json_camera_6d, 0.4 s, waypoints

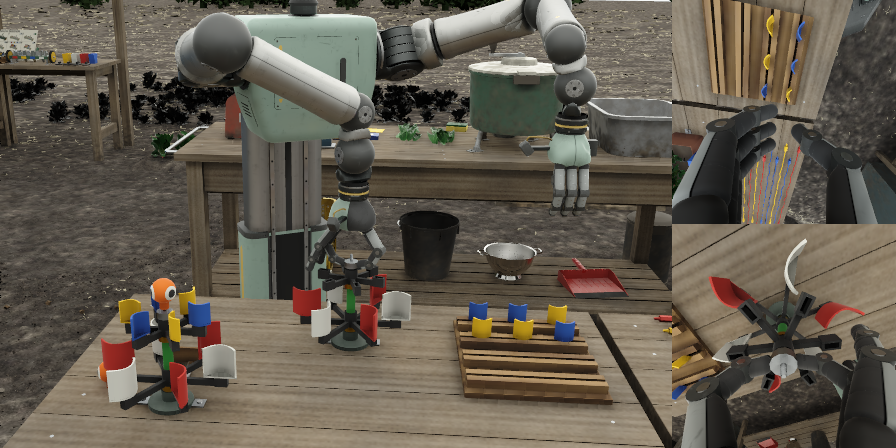R 31 87 1472, -2 95 32, -92 -14 36, 21, tips 0 -21 128, 23 81 144, 0 18 131, -23 78 145. L 447 -37 1449, -1 95 31, 0 -31 95, 17, tips 0 18 145, 23 -16 147, 0 -17 147, -23 -16 146. Base. Camera 1550, 1 -95 -31
{"right": {"position": [0.031, 0.087, 1.472], "rotation": [-0.386, 0.287, -0.877, -0.922, -0.142, 0.360], "gripper": 0.021, "thumb": [0.000, -0.021, 0.128], "index": [0.023, 0.081, 0.144], "middle": [0.000, 0.018, 0.131], "ring": [-0.023, 0.078, 0.145]}, "left": {"position": [0.447, -0.037, 1.449], "rotation": [-1.000, -0.006, -0.001, 0.001, -0.311, 0.951], "gripper": 0.017, "thumb": [0.000, 0.018, 0.145], "index": [0.023, -0.016, 0.147], "middle": [0.000, -0.017, 0.147], "ring": [-0.023, -0.016, 0.146]}, "base": [0.000, 0.000, 0.000]}

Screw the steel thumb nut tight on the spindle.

{"right": {"position": [0.035, 0.087, 1.472], "rotation": [-0.969, 0.065, -0.239, -0.247, -0.315, 0.916], "gripper": 0.006, "thumb": [0.000, -0.016, 0.126], "index": [0.023, 0.079, 0.145], "middle": [0.000, 0.006, 0.125], "ring": [-0.023, 0.078, 0.145]}, "left": {"position": [0.447, -0.036, 1.449], "rotation": [-1.000, -0.006, -0.001, 0.001, -0.311, 0.950], "gripper": 0.017, "thumb": [0.000, 0.018, 0.145], "index": [0.023, -0.016, 0.146], "middle": [0.000, -0.017, 0.146], "ring": [-0.023, -0.016, 0.146]}, "base": [0.000, 0.000, 0.000]}
